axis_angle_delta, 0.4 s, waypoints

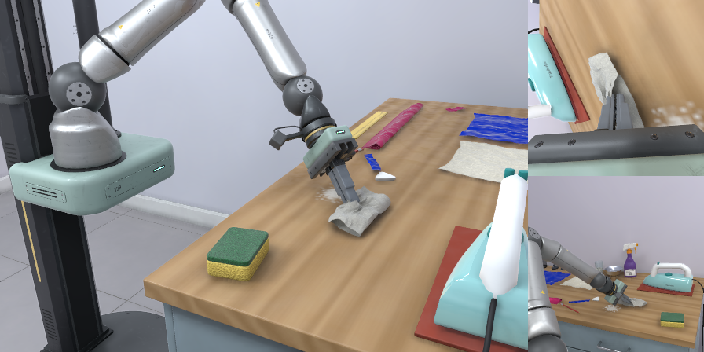R 650 33 26, 59 -39 -70, -59 38 -71, 2. Camera 898 -727 379, -45 82 -36, 88 48 -2

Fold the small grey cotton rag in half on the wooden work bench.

position: -0.1 0.0 -0.6; rotation: 0.62 0.09 -0.78 0.4; gripper: 0.3
